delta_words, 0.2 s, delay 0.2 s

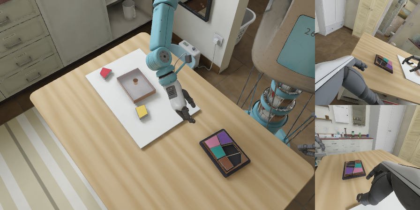R 121 775 501, 60 80 -6, -9 -1 -100, 32, tips 15 14 124, 15 79 125, 7 43 74. L 473 728 398, -65 49 58, 45 -36 82, 96, tips 15 12 123, 21 -106 124, 4 -106 125. Base. Camera 1667, 0 82 57, 100 0 0

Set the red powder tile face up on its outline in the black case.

R left 46 up 4 away 36 cw 16 open 1t500500500i500500500m500500500 L right 0 B500500500
